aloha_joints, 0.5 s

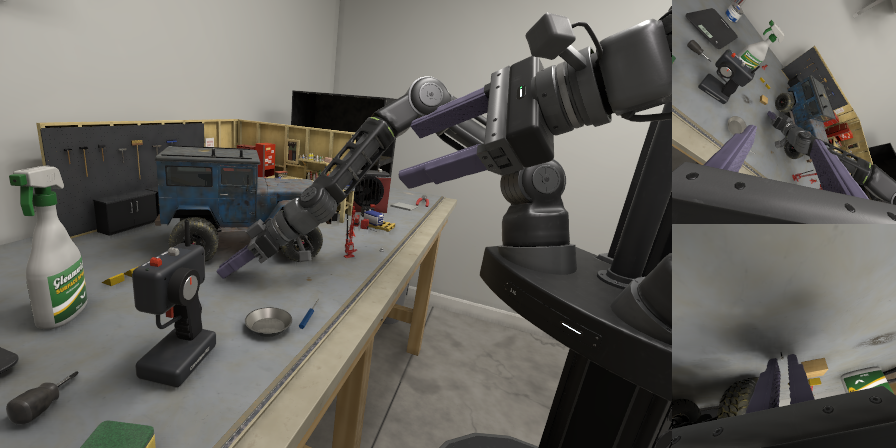R joints 18 45 5 92 48 -23 -62, 733 -368 22, 72 -25 -64, 32 95 0, 13. L joints 81 7 88 111 41 42 139, 539 48 357, 44 -78 -44, -47 -62 63, 75. Torso joints 575. Camera 802 453 409, -36 -88 -31, -93 35 8
[1.409, 0.128, 1.544, 1.942, 0.707, 0.725, 2.433, 0.68, 0.316, 0.790, 0.091, 1.609, 0.846, -0.401, -1.087, 0.12, 0.575]

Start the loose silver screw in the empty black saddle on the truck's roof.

[1.408, 0.128, 1.543, 1.942, 0.707, 0.725, 2.433, 0.68, 0.327, 0.790, 0.102, 1.613, 0.825, -0.403, -1.069, 0.03, 0.575]
